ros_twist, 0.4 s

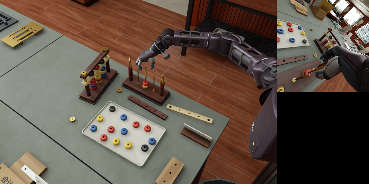R 576 -379 179, 0 0 -100, 97 25 0, 39, tips 12 14 105, 20 65 106, 5 65 106, -8 34 55, -18 32 49. Base. Camera 366 533 1061, 18 -64 -75, -97 -26 -1

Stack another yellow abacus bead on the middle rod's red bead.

twist: {linear: {x: -0.002, y: 0.209, z: 0.000}, angular: {x: 0.00, y: 0.00, z: 0.13}}
gripper: {position: 0.040}
thumb: {thumb_x: 0.000, thumb_y: 0.000, thumb_z: 0.000}
index: {index_x: 0.000, index_y: 0.000, index_z: 0.000}
middle: {middle_x: 0.000, middle_y: 0.000, middle_z: 0.000}
ring: {ring_x: 0.000, ring_y: 0.000, ring_z: 0.000}
little: {little_x: 0.000, little_y: 0.000, little_z: 0.000}
cmd_vel: {linear: {x: 0.000, y: 0.000}, angular: {z: 0.000}}
